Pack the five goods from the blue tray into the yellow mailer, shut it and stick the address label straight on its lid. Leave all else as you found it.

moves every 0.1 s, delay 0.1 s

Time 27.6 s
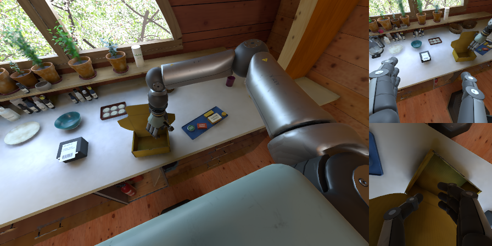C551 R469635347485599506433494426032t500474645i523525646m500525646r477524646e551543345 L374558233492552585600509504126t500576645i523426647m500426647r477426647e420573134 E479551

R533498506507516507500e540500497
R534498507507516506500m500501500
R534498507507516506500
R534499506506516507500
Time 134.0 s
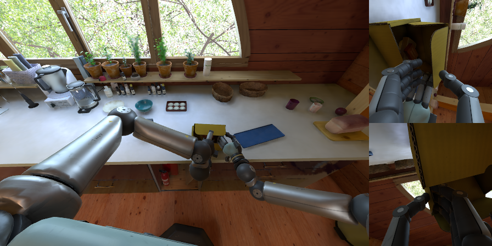C545 R557638368480502598402493480000t500491645i523507646m500506647r477507646e624596265 L534628354531532590516405528035t500527645i523474647m500474647r477474647e447575328 E509545

hold
hold
Rt500515492i500494498m500488494r500492497 L499498503499501500500
Rt500525485i500489495m500483491r500487494 L499498509
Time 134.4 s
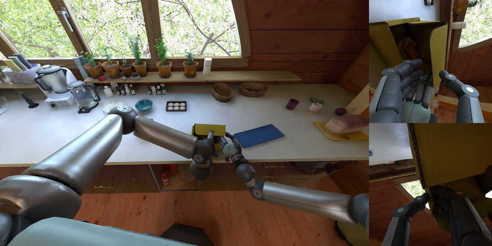C545 R557639368480502598402493480000t500491645i523507646m500506647r477507646e624596265 L534628355531532589517405528035t500527645i523474647m500474647r477474647e448574328 E509545

Rt500531480i500485493m500480489r500483492 L500498514499500500500
Rm500479488 L500499515498500500500
L499500512498500500500
Rt500523487i500489495m500484492r500487495 L499502508498500500500
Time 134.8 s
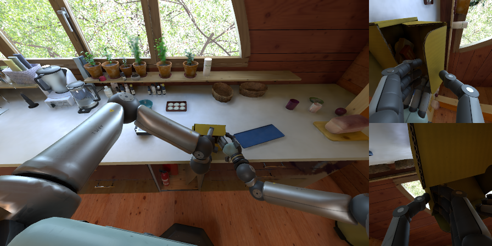C545 R557639368480502598402493480000t500492644i523506646m500506647r477507646e624596265 L534628360532533589517406529035t500527645i523474647m500474647r477474647e453560330 E509545

Rt500508496i500496498m500494497r500495498 L499502504
Rt500499500i500501500m500501500r500501500
hold
Ri500501500m500501500r500501500
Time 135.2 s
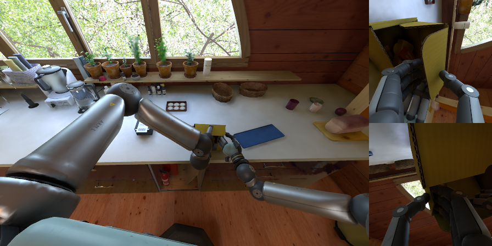C545 R557639368480502598402492480000t500490645i523507646m500507647r477508646e624596265 L535628363532535588517406531035t500527645i523474647m500474647r477474647e455555330 E509545

Rt500500499i500501500m500501500r500501500 Lt500501500
Rt500498500i500503500m500503500r500503500
Rt500493500i500507500m500508500r500507500
Rt500491500i500507500
Rt500491500
